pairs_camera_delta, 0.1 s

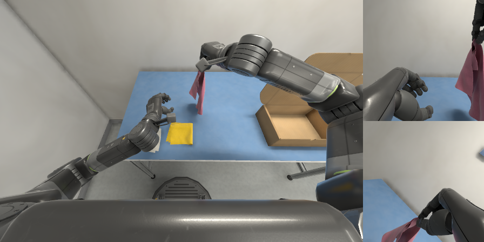R 82 -210 477, -14 16 98, -29 -95 12, 0, tips 15 41 125, 16 53 126, 6 45 63, -10 43 56, -22 42 51. L -53 -76 544, 46 -12 88, 39 92 -7, 30, tips 15 -24 124, 21 -69 125, 4 -69 125, -13 -69 122, -28 -72 109. Base. Head 0 54. Camera 1375, 0 -55 -83

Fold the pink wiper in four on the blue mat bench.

R: position x=+0 y=+0 z=-2 rotation rx=+0.0 ry=+2.9 rz=+3.5 thumb thumb_x=+6 thumb_y=+44 thumb_z=-27 index index_x=+10 index_y=-43 index_z=-29 middle middle_x=+0 middle_y=+0 middle_z=+0 ring ring_x=+0 ring_y=+0 ring_z=+0 little little_x=+0 little_y=+0 little_z=+0 | L: position x=+12 y=+1 z=-3 rotation rx=+1.0 ry=+3.1 rz=-8.0 thumb thumb_x=+0 thumb_y=+0 thumb_z=+0 index index_x=+0 index_y=+0 index_z=+0 ring ring_x=+0 ring_y=+0 ring_z=+0 little little_x=+0 little_y=+0 little_z=+0 | base forward=+0 left=+0 turn_left=+0.0 | head pan=+0.0 tilt=-0.1
